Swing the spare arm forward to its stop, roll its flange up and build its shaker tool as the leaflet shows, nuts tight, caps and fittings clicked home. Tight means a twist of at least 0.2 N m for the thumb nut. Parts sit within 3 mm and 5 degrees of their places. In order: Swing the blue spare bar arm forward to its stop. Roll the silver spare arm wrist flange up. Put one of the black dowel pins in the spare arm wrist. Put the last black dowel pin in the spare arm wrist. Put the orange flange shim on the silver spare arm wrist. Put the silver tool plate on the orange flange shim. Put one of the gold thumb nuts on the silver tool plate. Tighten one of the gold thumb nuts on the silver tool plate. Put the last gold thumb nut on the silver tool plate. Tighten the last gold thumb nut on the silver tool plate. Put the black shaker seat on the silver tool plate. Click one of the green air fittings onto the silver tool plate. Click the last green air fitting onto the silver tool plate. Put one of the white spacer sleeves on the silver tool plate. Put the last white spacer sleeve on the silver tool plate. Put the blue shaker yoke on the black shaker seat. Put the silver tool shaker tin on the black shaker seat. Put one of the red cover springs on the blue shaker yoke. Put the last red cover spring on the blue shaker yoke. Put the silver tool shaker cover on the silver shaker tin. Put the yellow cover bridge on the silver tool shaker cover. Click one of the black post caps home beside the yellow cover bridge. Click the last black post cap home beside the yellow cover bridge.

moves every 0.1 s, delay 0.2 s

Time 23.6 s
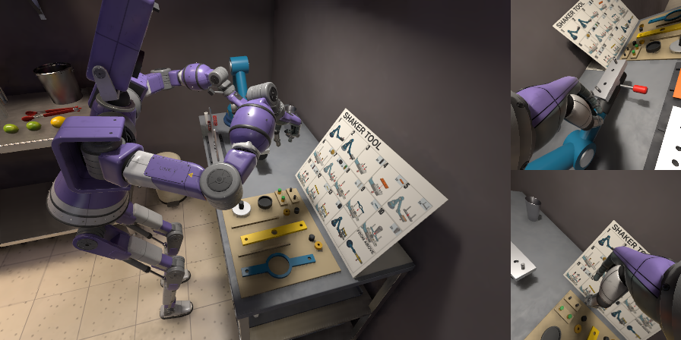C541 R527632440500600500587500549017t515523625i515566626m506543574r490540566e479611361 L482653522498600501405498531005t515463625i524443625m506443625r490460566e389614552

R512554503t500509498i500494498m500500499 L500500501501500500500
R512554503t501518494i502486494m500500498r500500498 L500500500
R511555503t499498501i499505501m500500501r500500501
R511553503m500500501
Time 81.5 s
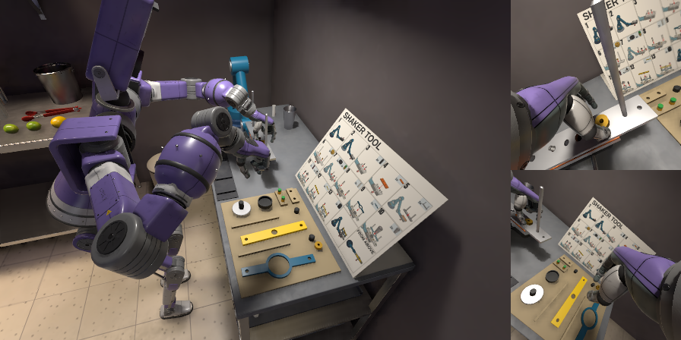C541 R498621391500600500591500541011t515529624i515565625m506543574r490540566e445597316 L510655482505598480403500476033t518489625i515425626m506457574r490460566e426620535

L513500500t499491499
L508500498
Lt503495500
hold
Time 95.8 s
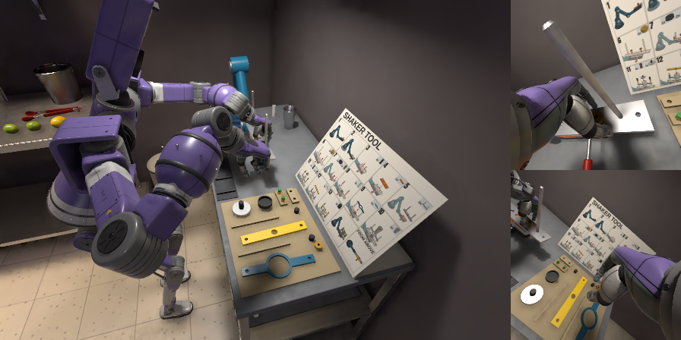C541 R498621391500600500591500541011t515529624i515565625m506543574r490540566e445597316 L507655478502600497423499436026t518482625i515425626m506457574r490460566e440620522

L501502500502496501500
Lt499500500i500501499
hold
hold
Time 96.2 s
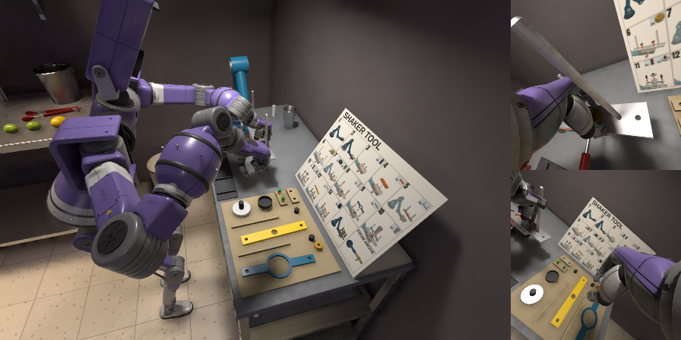C541 R498621391500600500591500541011t515529624i515565625m506543574r490540566e445597316 L507656477500600500429500430024t516480624i515426626m506457574r490460566e442620518

hold
L499500503
L499499505
hold
hold
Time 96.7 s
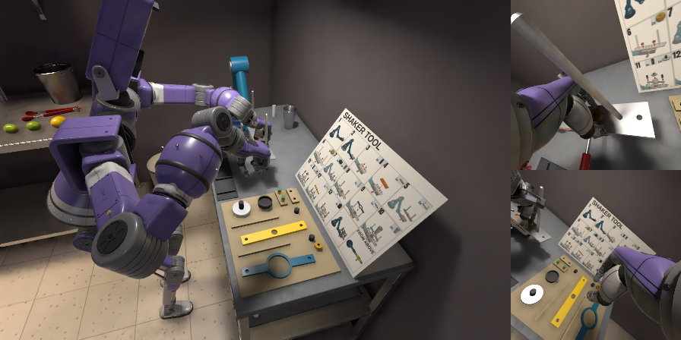C541 R498621391500600500591500541011t515529624i515565625m506543574r490540566e445597316 L507656478500600500429500430024t515480624i515427625m506457574r490460566e441620519

hold
Lt500495500i500503500
hold
Li500503500
Lt500496500i500503500
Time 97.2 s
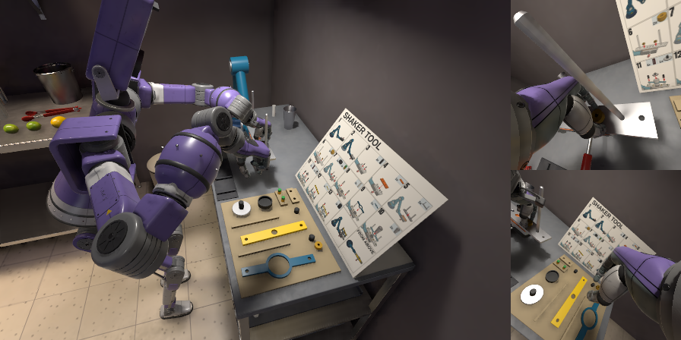C541 R498621391500600500591500541011t515529624i515565625m506543574r490540566e445597316 L507656479500600500429500430020t515477624i515429625m506457574r490460566e441620519

Li500503500
Lt500496500i500503500
Lt500496500i500503500
Lt500501500i500503500
Li500503500
Li500504500
L500500500500504500500t501485496i501512497m500500499r500500499e498496504
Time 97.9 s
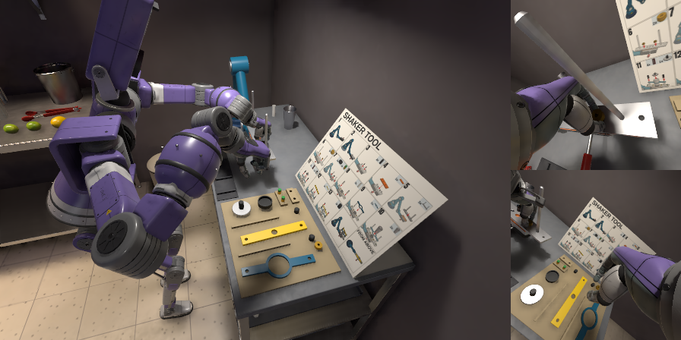C541 R498621391500600500591500541011t515529624i515565625m506543574r490540566e445597316 L507656479500600500429500430014t515474624i515433625m506457574r490460566e441620519

L499500500500510500500t503471490i504525490m500500497r500500497
L499500500500514500500t503471490i504525490
L499500501500516500500t502480494i503519493m500500497r500500497
L500500501499516500500t500483495i502516495m500500497r500500497
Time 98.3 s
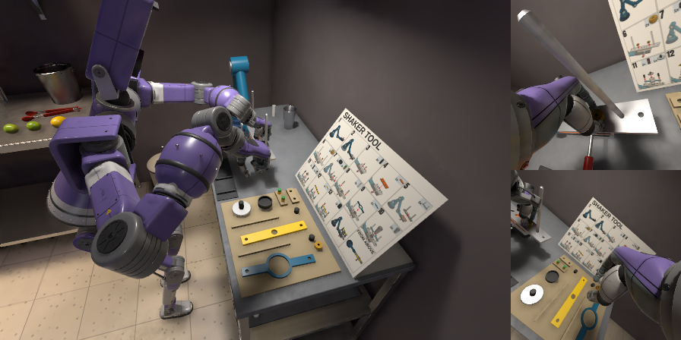C541 R498621391500600500591500541011t515529624i515565625m506543574r490540566e445596315 L506656479500600500421500439009t516470624i516436625m507456572r490460564e440619522

L500500500499516500500m500500497
L500500500500516500500m500500497r500500497
L500500500500516500500t498479493i503520493m500500497r500499497
L500500500500516500500t498475491i504524490m500500497
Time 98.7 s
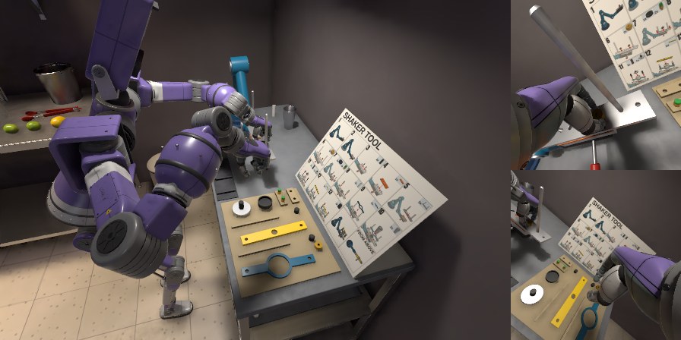C541 R498621391500600500591500541011t515529624i515565625m506543574r490540566e445596315 L506656479500600500408500460009t518470624i515436625m507456568r490460560e436619527

L500500500500516500500t498472489i505528488m500500497r500499498
L500500500499516500500t499469487i506531486m500500497r500499498e492495510
L500500500499516500500t500466484i507534483m500499498
L501500500500516500500t500464483i507536481m500499498r500499499
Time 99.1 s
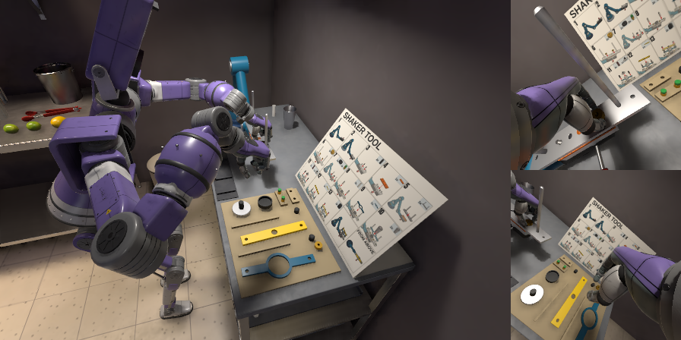C541 R498621391500600500591500541011t515529624i515565625m506543574r490540566e445596315 L506656479500600500402500482008t518469624i516436625m507456564r490458557e432618531

L501500500500516500500t499465483i507536481r500499499
L500500500499516500500
L500500500499516500500
L501500499500514500500
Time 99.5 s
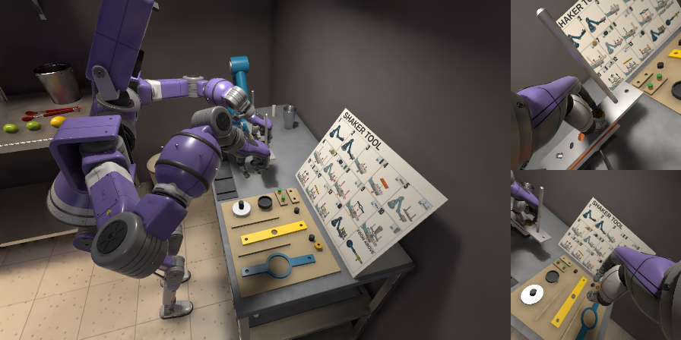C541 R498621391500600500591500541011t515529624i515565625m506543574r490540566e445597316 L506656479500600500400500505008t520469624i515436625m507455563r490457556e429617534

L500500499500510500500t496465483
L500500499500507500500
L500500500500497500500
Lt494465483i507536481
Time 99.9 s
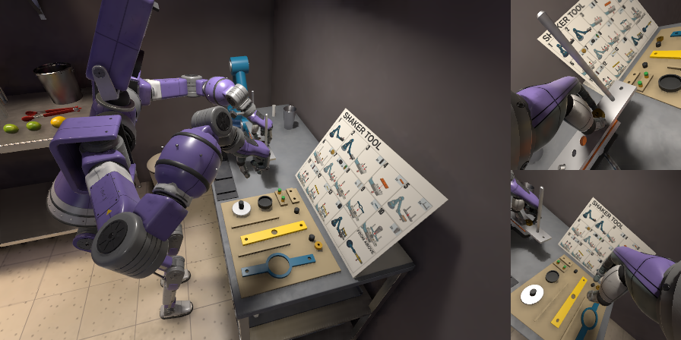C541 R498621391500600500591500541011t515529624i515565625m506543574r490540566e445597316 L506656479500600500402500521008t520468624i515436625m507455563r490457556e428617535

hold
hold
hold
L501500500500504500500
L501499501500508500500
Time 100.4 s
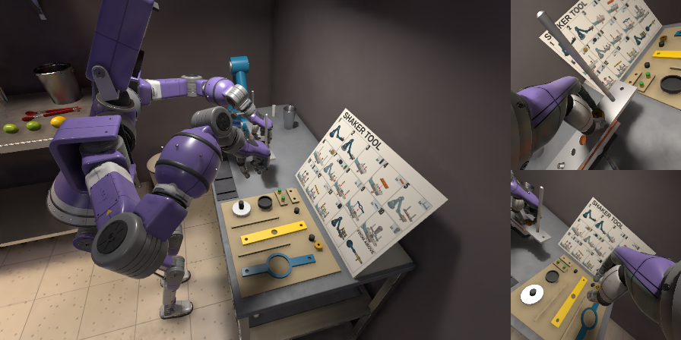C541 R498621391500600500591500541011t515529624i515565625m506543574r490540566e445597316 L506656479500600500401500516008t519469624i515436625m507455563r490457556e428617535

L501499501500509500500
L502499501500509500500t494465483i507537480
hold
hold
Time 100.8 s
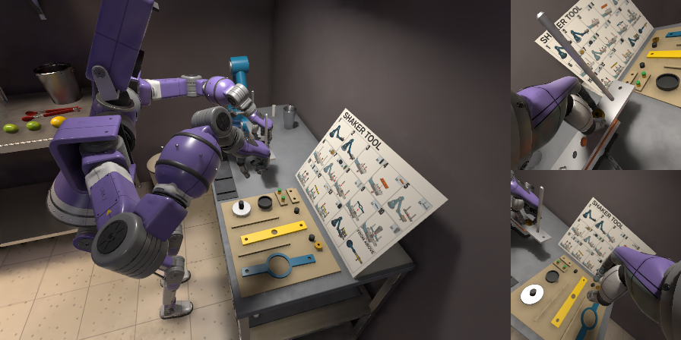C541 R498621391500600500591500541011t515529624i515565625m506543574r490540566e445597316 L506656479500600500403500525008t519469624i515436625m507455563r490457556e427617535

hold
L501500501t496481494i504520493
Lt500499500i500501500
Lt500501500i500499500
L500500500500501500500t499501500i499498500
L500500500t498501500i500498500
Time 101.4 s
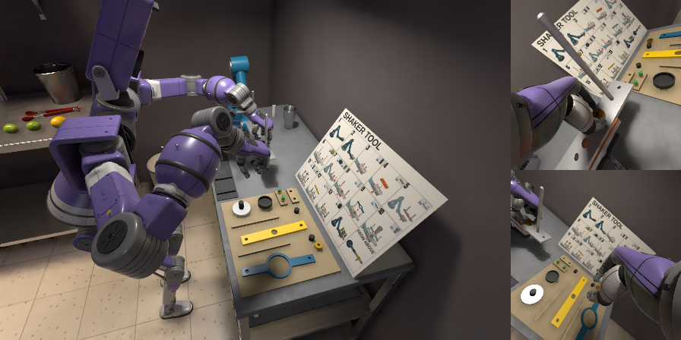C541 R498621391500600500591500541011t515529624i515565625m506543574r490540566e445597316 L507656479500600500404500528011t521471624i515435625m507455563r490457556e427616535

Lt498502500i500498500
Lt497508499i500494500m500501504r500501504
Lt496508499i500495500m500501506r500502506
Lt496505500i500497500m499499507r500502508
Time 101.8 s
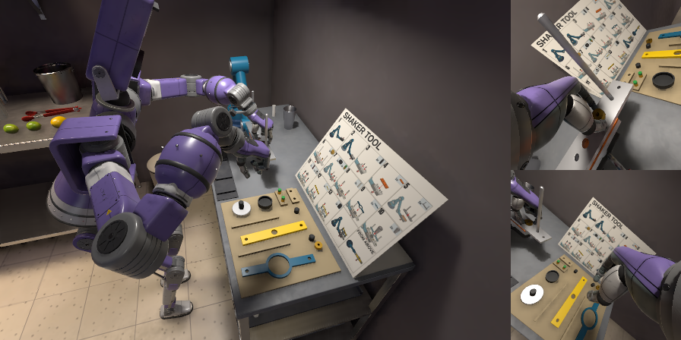C541 R498621391500600500591500541011t515529624i515565625m506543574r490540566e445597316 L507656479500600500404500529015t519474624i515432625m507456563r490457556e427616535

Lm499500506
Lm500500506r500501504
Lt500499500m500501504
Lt500499500m500500502
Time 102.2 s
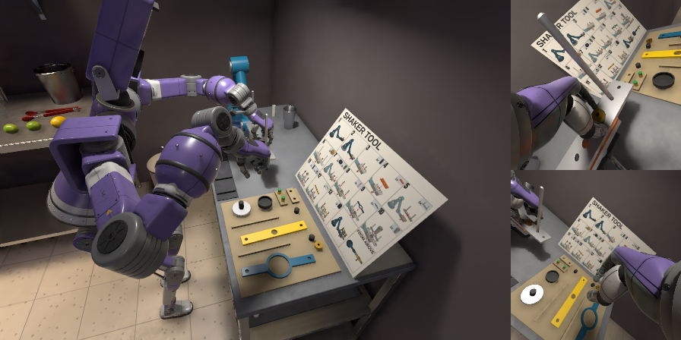C541 R498621391500600500591500541011t515529624i515565625m506543574r490540566e445597316 L507656479500600500404500529022t515479624i515428625m506456571r490460564e427616535

L500500498m500500501r500500501
L500500498500492500500
L499500499500478500500
L499500500500468500500
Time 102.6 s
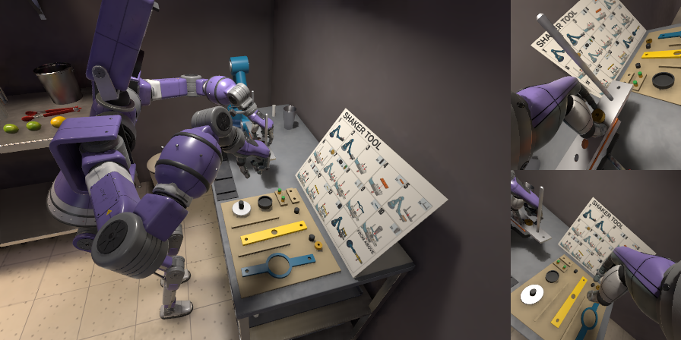C541 R498621391500600500591500541011t515529624i515565625m506543574r490540566e445597316 L507656479500600500403500525021t515478624i515428625m506457574r490460566e428617535

L500500499501464500500e515502486
L501500499501464500500
L501500500501464500500
L500501500500463500500
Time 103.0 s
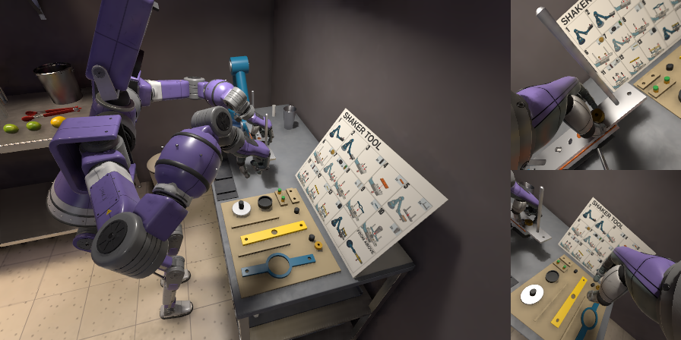C541 R498621391500600500591500541011t515529624i515565625m506543574r490540566e445596316 L507656479500600500403500476021t515478624i515428625m506457574r490460566e433618530

L500500500501463500500e522502475
L500500500501472500500
L500499500501486500500
hold
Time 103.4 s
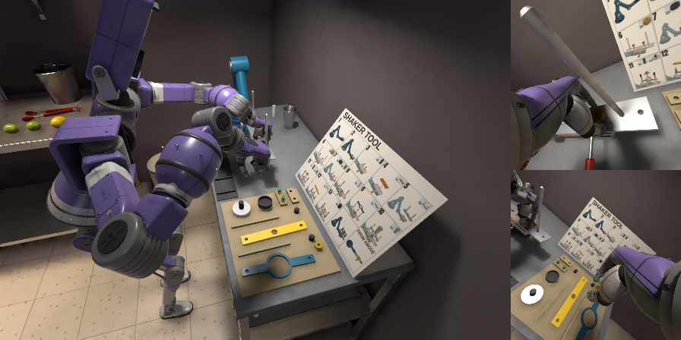C541 R498621391500600500591500541011t515529624i515565625m506543574r490540566e445597316 L507656479500600500426500433021t515478624i515428625m506457574r490460566e441620520

L500500500
hold
Lt500496500i500504500
hold
